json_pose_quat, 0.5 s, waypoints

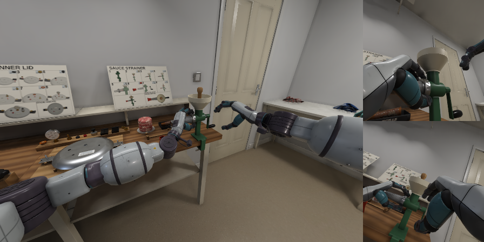R 850 -255 1026, 59 51 -62, 59 25 77, 76, tips 21 9 153, 30 106 155, 6 106 155. L 935 -112 994, 72 -65 -24, -45 -19 -87, 52, tips 23 -21 153, 30 -93 155, 5 -93 155. Base. Head -4 23. Camera 270 -6 1264, 92 -6 -39, -7 -100 0
{"right": {"position": [0.850, -0.255, 1.026], "rotation": [0.142, 0.455, 0.778, 0.410], "gripper": 0.076, "thumb": [0.021, 0.009, 0.153], "index": [0.030, 0.106, 0.155], "middle": [0.006, 0.106, 0.155]}, "left": {"position": [0.935, -0.112, 0.994], "rotation": [0.115, -0.474, 0.627, -0.607], "gripper": 0.052, "thumb": [0.023, -0.021, 0.153], "index": [0.030, -0.093, 0.155], "middle": [0.005, -0.093, 0.155]}, "base": [0.000, 0.000, 0.000], "head": [-0.066, 0.403]}

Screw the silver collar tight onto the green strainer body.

{"left": {"position": [0.936, -0.112, 0.992], "rotation": [0.122, -0.470, 0.629, -0.607], "gripper": 0.061, "thumb": [0.022, -0.015, 0.153], "index": [0.031, -0.099, 0.155], "middle": [0.005, -0.100, 0.155]}}
